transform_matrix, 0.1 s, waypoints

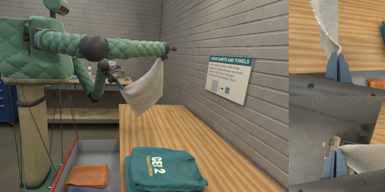R 868 -140 1373, 20 96 -21, 43 -28 -86, 2. L 578 -179 1118, 67 -15 -72, -21 -98 0, 3. Base. Camera 542 -1461 1387, 16 96 -24, 99 -14 7
right matrix: 0.879 0.432 0.201 0.868 -0.083 -0.277 0.957 -0.140 0.469 -0.859 -0.207 1.373; gripper: 0.002
left matrix: 0.708 -0.208 0.675 0.578 -0.149 -0.978 -0.145 -0.179 0.690 0.002 -0.723 1.118; gripper: 0.003
base: 0.000 0.000 0.000

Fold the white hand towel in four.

right matrix: 0.880 0.430 0.201 0.868 -0.084 -0.275 0.958 -0.140 0.467 -0.860 -0.206 1.373; gripper: 0.000
left matrix: 0.707 -0.213 0.675 0.578 -0.152 -0.977 -0.148 -0.179 0.691 0.002 -0.723 1.118; gripper: 0.002
